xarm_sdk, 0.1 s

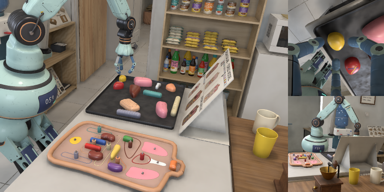R 275 365 63, 0 -1 -100, 60 -80 0, 50, tips 0 -33 146, 29 17 147, -28 16 146. Base. Camera 677 -970 582, -18 88 -43, 97 24 8
arm.set_servo_cartesian([275.3, 365.1, 63.3, 179.7, 0.3, 37.0])
arm.set_gripper_position(300)
arm.move_thumb(0.0, -33.0, 146.3)
arm.move_index(29.1, 16.7, 146.7)
arm.move_middle(-28.4, 16.3, 146.3)
base.move(0.0, 0.0, 0.0)

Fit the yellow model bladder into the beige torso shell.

arm.set_servo_cartesian([272.2, 361.0, 51.3, 179.7, 0.3, 22.5])
arm.set_gripper_position(301)
arm.move_thumb(0.0, -33.1, 146.3)
arm.move_index(29.2, 16.7, 146.7)
arm.move_middle(-28.5, 16.5, 146.2)
base.move(0.0, -0.1, 0.0)
